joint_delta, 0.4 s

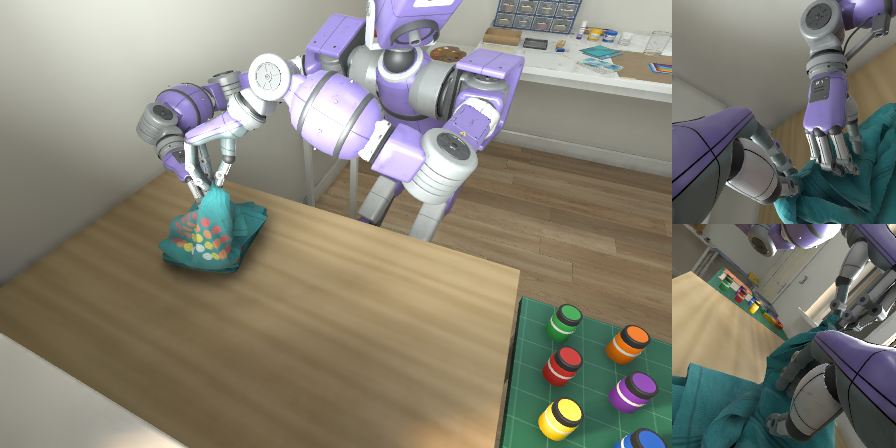R joints 99 56 -57 86 127 -62 -69, 576 -168 887, 19 41 -90, 11 90 43, 28, tips 15 25 124, 21 68 125, 4 68 125, -13 69 122. L joints 126 14 -68 90 64 -73 13, 594 -103 1002, 31 3 -95, -53 84 -15, 0, tips 16 -36 125, 22 -50 126, 8 -50 126, -13 -47 122. Torso joints 283. Base. Camera 897 420 1404, -58 -45 -67, -61 79 -1

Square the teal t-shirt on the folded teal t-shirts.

R508493489503478501515501t500500500i500499500m500501500 Lt504461481i496522488m497513493r500500500 B500500500
